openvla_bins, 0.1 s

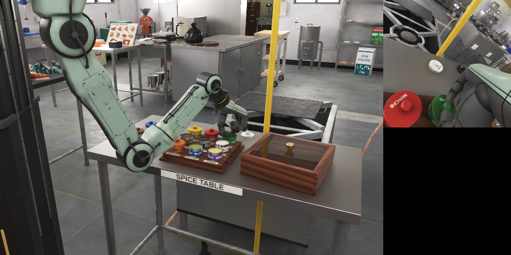R 152 32 1301, 0 93 36, 83 -20 52, 4, tips 22 38 128, 25 70 130, 8 52 85, -13 48 76. Base. Camera 558, 0 -93 -36

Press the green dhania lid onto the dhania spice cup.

131 117 128 128 128 128 14 128 127 127 128 129 127 128 128 128 128 128 128 128 128 128
